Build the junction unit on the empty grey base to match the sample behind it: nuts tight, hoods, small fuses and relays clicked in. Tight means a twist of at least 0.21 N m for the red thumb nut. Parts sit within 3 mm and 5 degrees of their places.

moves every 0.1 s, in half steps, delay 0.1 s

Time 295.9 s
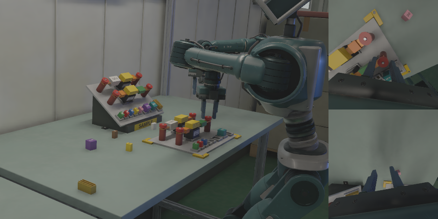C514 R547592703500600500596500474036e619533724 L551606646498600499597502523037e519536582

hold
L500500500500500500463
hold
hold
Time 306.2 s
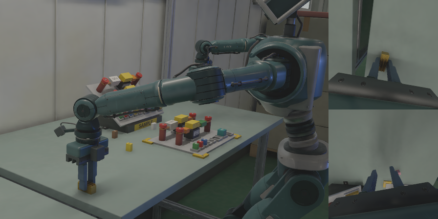C514 R547592703500600500596500474036e619533724 L457619495500600501554499584019e528543484

hold
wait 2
L498486500
L500470502500502500500
L507450509500506500500
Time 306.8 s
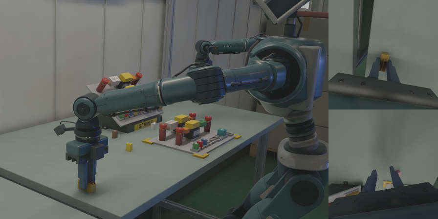C514 R547592703500600500596500474036e619533724 L457616495500600502555499584019e528542483

L517438521500514500500
L532442542500526500500
L547462562500538500500
L558482576500548498500
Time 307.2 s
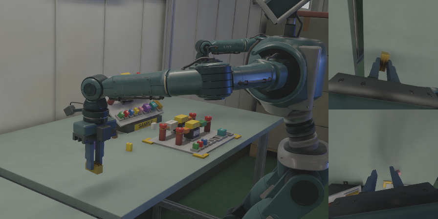C514 R547592703500600500596500473036e619533724 L464605503500600501569499572019e533539479

L565494584500552498500
L569498586500554500500e513492492
L569500588500554500500
L569500588500554498500
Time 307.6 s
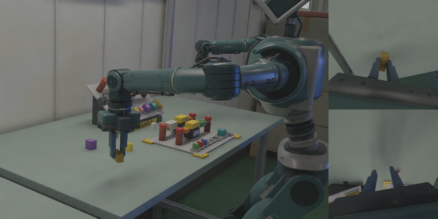C514 R547592703500600500596500474036e619533724 L478604522500600500592500540019e536538476

L569502588500554498500
L569502588500554498500
L569502588500554498500
L569500588500554500500
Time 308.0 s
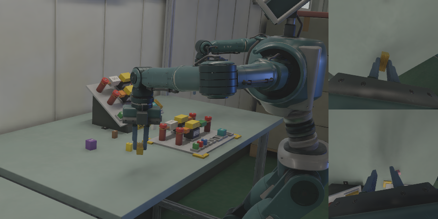C514 R547592703500600500596500474036e619533724 L493604541501600500600499500019e532538479

L567500588502554500500e464492535
L569500588502554498500e459490542
L569500586500554498500e453488553
L567500586500554500500
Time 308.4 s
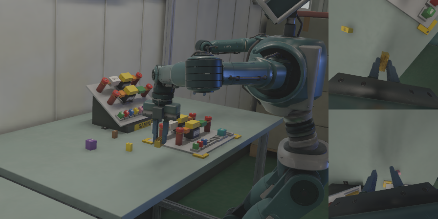C514 R547593703500600500596500474036e619533724 L507604559500600499592499461019e524536488

L569500588502554500500
L569500588502554498500
L569500588500554498500
L571500589500554500500e454492608
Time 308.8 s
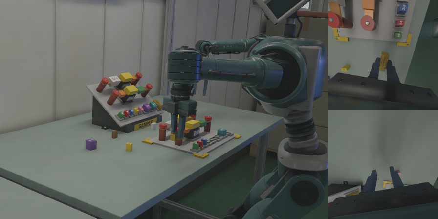C514 R547592703500600500596500474036e619533724 L520604575500600500573500431019e515535500

L569500588500554500500e461492615
L567498586502554500500e471496613
L569500588502554498500e481500618
L569500588500554500500
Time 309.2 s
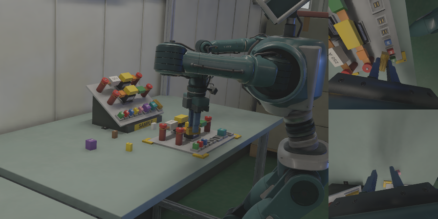C514 R547593703500600500596500474036e619533724 L534604594499600499540499408019e507534525

L571498589500554500500
L569500586502554498500
L569500586502554498500
L569500586500554500500
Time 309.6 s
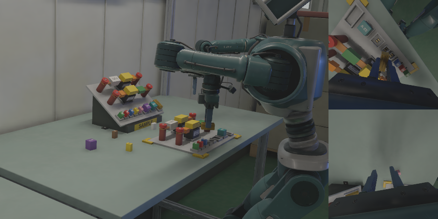C514 R547592703500600500596500474036e619533724 L551604615500600499495499400019e508535557

L569500586500554500500
L565500584502552500500
L562504579502548500500
L549520563502538500500
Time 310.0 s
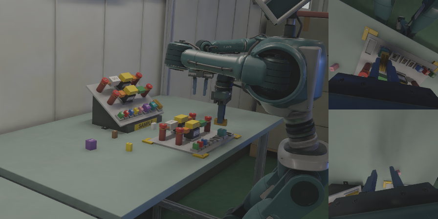C514 R547592703500600500596500474036e619533724 L565605633499600499458498409019e517537579

L532534542502526500500
L515538523
L503532509500504500500
L498518500
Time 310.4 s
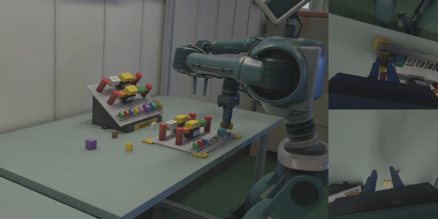C514 R547592703500600500596500474036e619533724 L569612639498600499447498415019e522541586

L500506500
hold
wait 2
L500502500
L500506500
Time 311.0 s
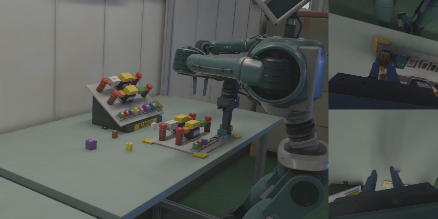C514 R547592703500600500596500474036e619533724 L569613639498600499447498415019e522542586

L500508500
L500510500
L500510500
L500510500
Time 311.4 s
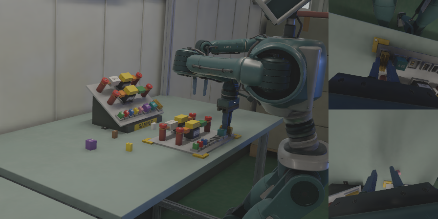C514 R547592703500600500596500473036e619533724 L569615639498600499447498415019e522543586

L500510500
L500510500
L500508500
hold
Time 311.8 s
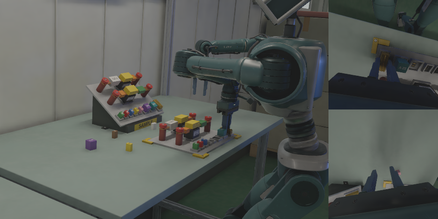C514 R547592703500600500596500474036e619533724 L569617639498600499447498415019e522544586

hold
L500500500
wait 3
L500500500500500500510
L500500500500500500509
hold
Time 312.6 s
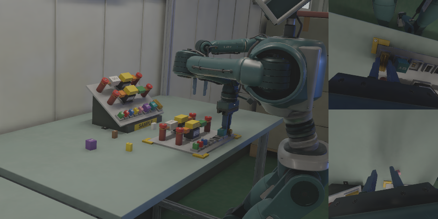C514 R547592703500600500596500474036e619533724 L569617639498600499447498415023e522544586

hold
L500496500
L500484500500498500500
L495468495500494500500
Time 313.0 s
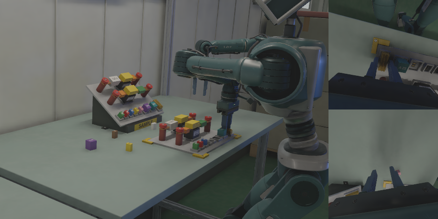C514 R547592703500600500596500474036e619533724 L569616639498600499447498415028e522544586

L482452485500486500500
L462446472502474502518
L440454456502458502500
L422464443504444503500
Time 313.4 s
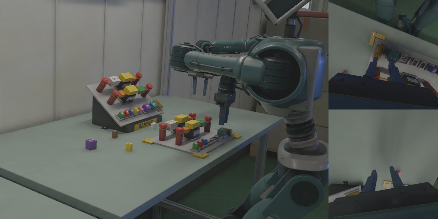C514 R547592703499600500596500474036e619533724 L564606635498600500460499408036e519539581

L413472437504438503500
L413474435504438503500
L411474435506436503500
L413474435506436503500
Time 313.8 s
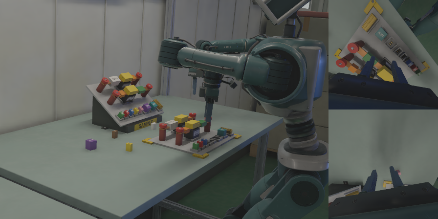C514 R547592703499600500596500474036e619533724 L543599620495600503511503401046e508532556

L413474435506436501500
L413476437506438501500
L409478436506436501500
L407482438508434501500
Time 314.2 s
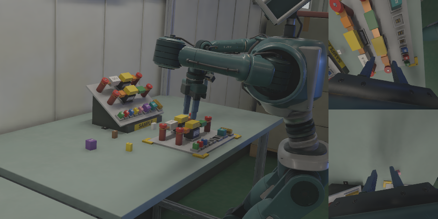C514 R547592703499600500596500474036e619533724 L524594606493600505555508417046e506530533

L404488442510434502500e514496413
L402494445510434500500e517498422
L401500451511434498500
L400506453511434498500
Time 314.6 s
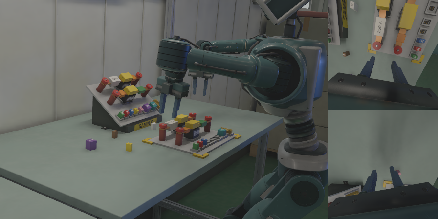C514 R547592703499600500596500474036e619533724 L504592594490599509588513454046e510531516

L398514457511432498500
L397518461512434498500
L396524465512434498500
L398528469512434498500
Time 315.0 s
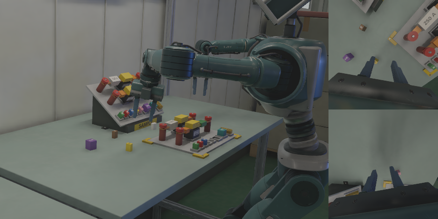C514 R547592703499600500596500474036e619533724 L484595586488599512599513497046e511534509

L397532473512434498500
L397534473515436496500
L397534473515436496500e493518517
L405532476515440496500e490516523
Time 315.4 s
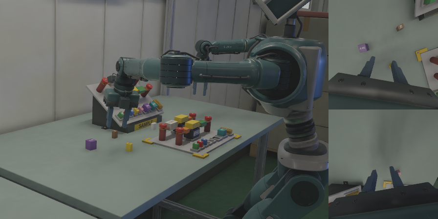C514 R547592703500600500596500474036e619533724 L459603579484598515586506551046e511540511

L416530480512448498500
L437528486511462498500
L464526494506478499500
L486520500502490500500
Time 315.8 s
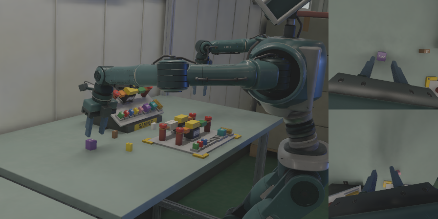C514 R547592703500600500596500474036e619533724 L446609575482597517567500574046e509544515

L498512502
hold
hold
hold
L498506502
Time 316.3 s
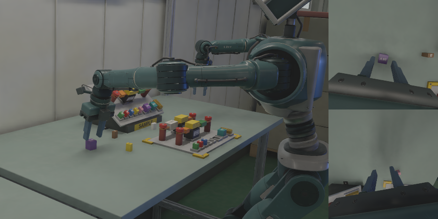C514 R547592703500600500596500474036e619533724 L445610576481597517566500575046e509545516

L498512502
L497522504502500500500
L495530503
L495526503
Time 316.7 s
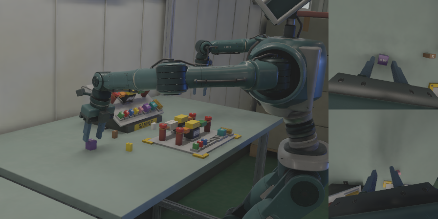C514 R547592703500600500596500474036e619533724 L445614576481597518566500575046e509547517

L495518503
hold
hold
hold
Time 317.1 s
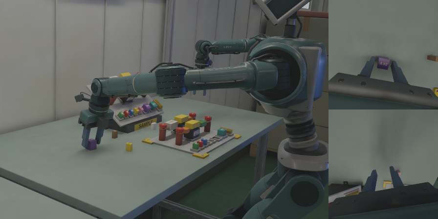C514 R547592703500600500596500474036e619533724 L444617577481597518566500575046e508548518

L500500500500500500460
L500500500500500500460
L500500500500500500460
L500500500500500500464
hold
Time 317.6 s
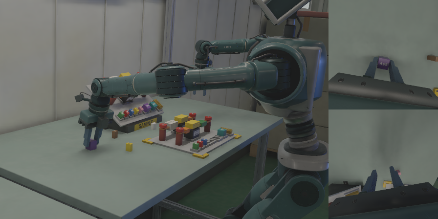C514 R547592703500600500596500474036e619533724 L444617576481597518566500575027e508548518

hold
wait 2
L502488502
L505476505498504500500
L522466514494516501500
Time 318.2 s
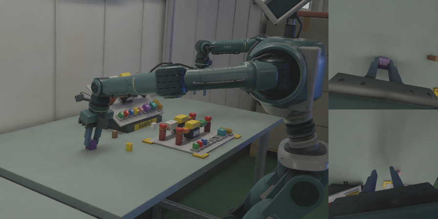C514 R547592703500600500596500474036e619533724 L444616577481597518566500575027e508548518

L542464525492530501500
L563460539488546502500
L577460547484558501500
L585458552484564499500
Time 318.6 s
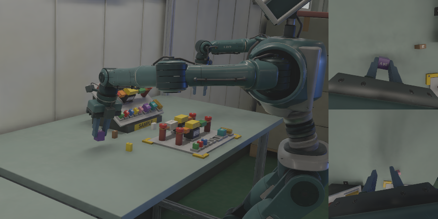C514 R547592703500600500596500474036e619533724 L455608583484598515584506555027e508542517

L585460552484564497500
L587460551484564497500
L590462547486564498500e496468524
L593466541488566496500
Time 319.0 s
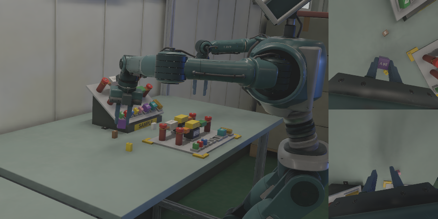C514 R547592703500600500596500473036e619533724 L471600593489599510598509515027e508538520

L596470534489566494500
L601474525489566492500
L603478517491566492500
L606484509493566493500
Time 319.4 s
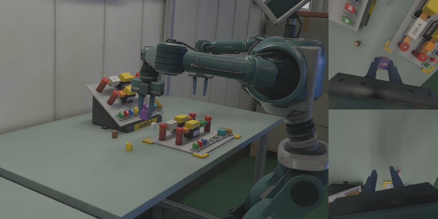C514 R547593703500600500596500474036e619533724 L491593600496600505594505466027e507533525

L607488501493564493500
L607492493493560491500
L607496487496560489500e500494510
L608498483498558489500
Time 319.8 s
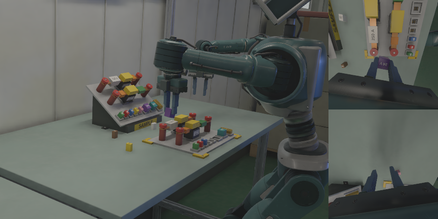C514 R547593703500600500596500474036e619533724 L517591600503600499563497423027e507531527

L608502483498558489500
L600508494498560488500
L594518509498564486500
L582528530501566484500
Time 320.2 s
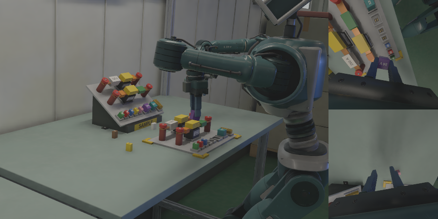C514 R547592703500600500596500474036e619533724 L539592598510599494522492403027e506533535

L570538546503566484500
L555548560503564484500
L546552568505562485500e512544589
L536550565507554485500e517540580
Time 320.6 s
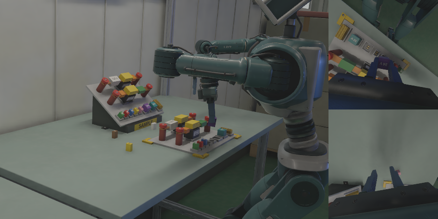C514 R547592703500600500596500473036e619533724 L553601609517598488473493404027e507542554

L528546553506544487500
L517538533503528492500
L506528515
L499518504502502500500
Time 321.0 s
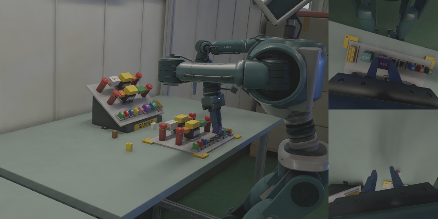C514 R547592703500600500596500474036e619534724 L558610618521597485447498415027e510548563

hold
hold
hold
L500502498498500500500
L500506498
